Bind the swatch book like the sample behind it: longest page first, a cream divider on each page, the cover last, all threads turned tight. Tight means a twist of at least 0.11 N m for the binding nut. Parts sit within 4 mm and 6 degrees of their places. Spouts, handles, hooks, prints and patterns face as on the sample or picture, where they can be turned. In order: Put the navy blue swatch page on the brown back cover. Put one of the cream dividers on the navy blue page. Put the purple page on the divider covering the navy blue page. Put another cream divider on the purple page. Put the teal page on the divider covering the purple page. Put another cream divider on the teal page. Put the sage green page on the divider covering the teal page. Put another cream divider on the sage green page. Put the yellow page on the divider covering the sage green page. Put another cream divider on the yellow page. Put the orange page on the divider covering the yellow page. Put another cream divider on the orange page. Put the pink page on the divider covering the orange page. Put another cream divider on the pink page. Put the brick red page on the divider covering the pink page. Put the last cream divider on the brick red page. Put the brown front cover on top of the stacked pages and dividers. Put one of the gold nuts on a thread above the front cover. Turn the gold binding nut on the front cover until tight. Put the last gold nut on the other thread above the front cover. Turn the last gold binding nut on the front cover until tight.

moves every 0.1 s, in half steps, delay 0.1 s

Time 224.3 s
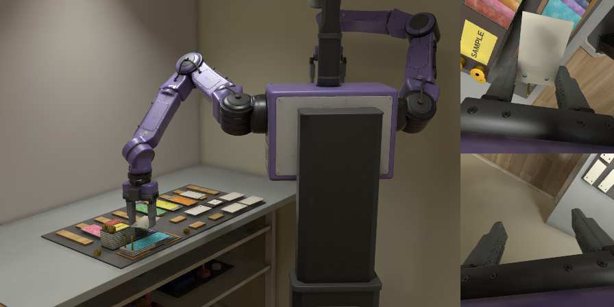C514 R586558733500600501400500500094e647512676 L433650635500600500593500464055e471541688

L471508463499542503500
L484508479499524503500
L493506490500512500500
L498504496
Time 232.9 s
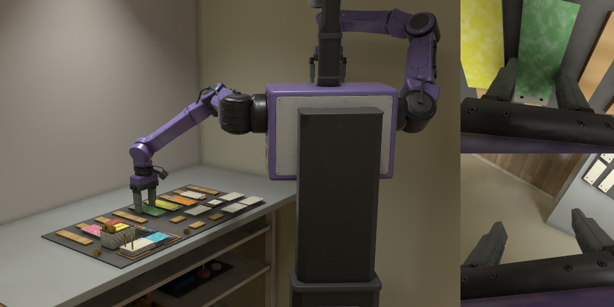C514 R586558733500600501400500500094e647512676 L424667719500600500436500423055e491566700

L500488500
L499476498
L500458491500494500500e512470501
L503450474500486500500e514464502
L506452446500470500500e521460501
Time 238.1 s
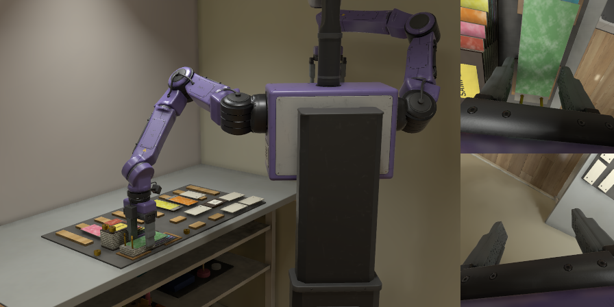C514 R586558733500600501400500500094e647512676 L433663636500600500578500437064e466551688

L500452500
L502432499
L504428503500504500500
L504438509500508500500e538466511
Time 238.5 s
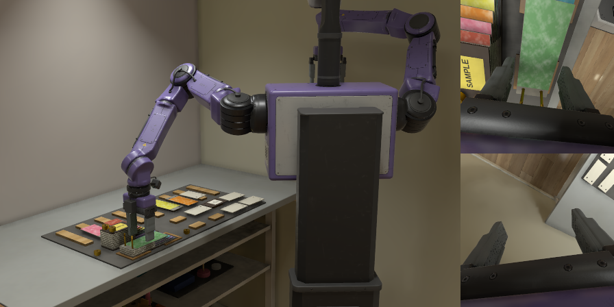C514 R586558733500600501400500500094e647512676 L433657636500600500578500437064e468547689

L508460523500522500500e543482517
L513478538500538500500e550492523
L522492561500560500500e567498530
L529498577500578500500e580500533
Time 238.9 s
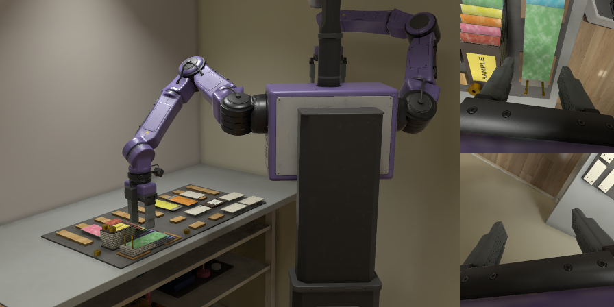C514 R586558733500600501400500500094e647512676 L434649638500600500572501431064e475543691

L537500589500592500500e594502536
L540500594500600500500e601502532
L540500596500602500500e602504525
L541504598499604498500e602508521
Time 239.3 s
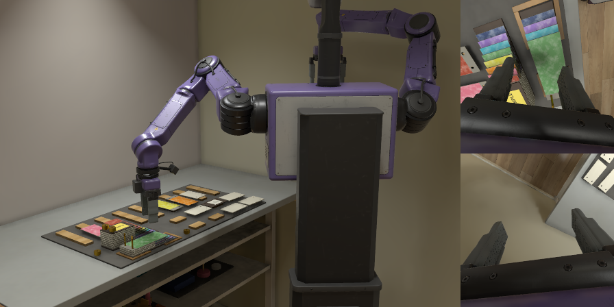C514 R586558733500600501400500500094e647512676 L439649651500600500534500406064e488543696

L541508598499604498500e600512515
L543512597500604500500e597516510
L545516596500604500500e593520505
L548518597500602500500
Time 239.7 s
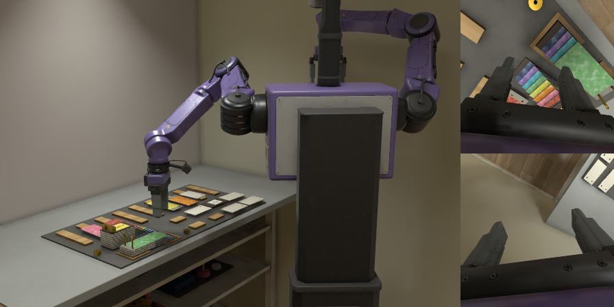C514 R586558733500600501400500500094e647512676 L445650666500600500479500402064e504545699

L548520597500602500500e563494493
L549520596502602499500e533468487
L549520594501604497500e505444482
L550518593502604499500e491440480
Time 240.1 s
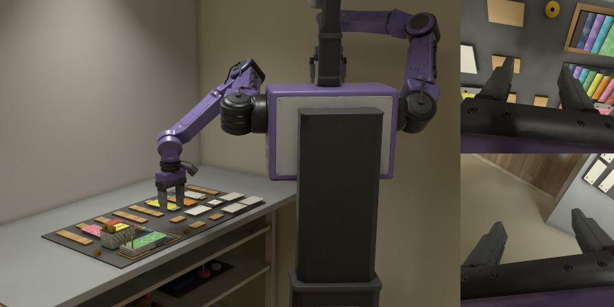C514 R586558733500600501400500500094e647512676 L453653681500600499430499428064e516545698

L550518593500604500500e489448481
L553518594500604500500e493464486
L553518594500604500500e500480491
L555518594502604499500e500488496
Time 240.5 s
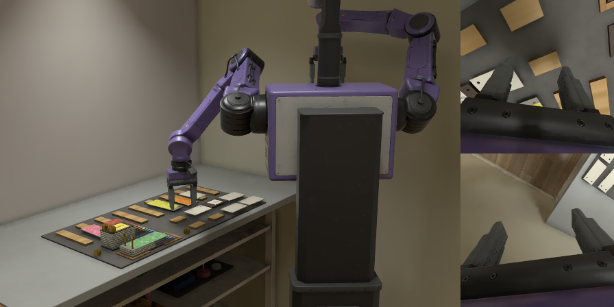C514 R586558733500600501400500500094e647512676 L461656696500600499403500477064e515537696

L556518591502602499500e505496497
L553520585502596499500e497496499
L546518575500584500500
L538516562500570500500
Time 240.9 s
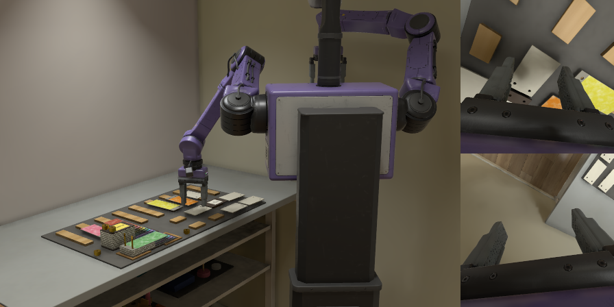C514 R586558733500600501400500500094e647512676 L469659710500600500405500532064e516536695

L527512543500550500500
L517508527502530499500
L509504514502516499500
hold
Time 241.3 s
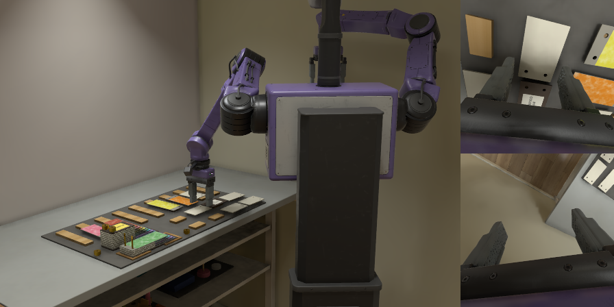C514 R586558733500600501400500500094e647512676 L474661718500600500420500560064e516537696

L501500502500502500500
L500500500
hold
hold
L500506500
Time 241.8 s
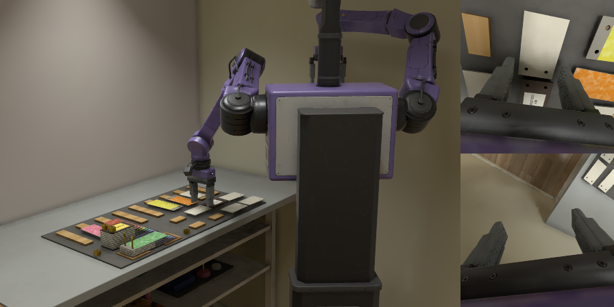C514 R586558733500600501400500500094e647512676 L475662719500600500422500563064e516538696

L500512500
L500522500
L500528500
L500524500
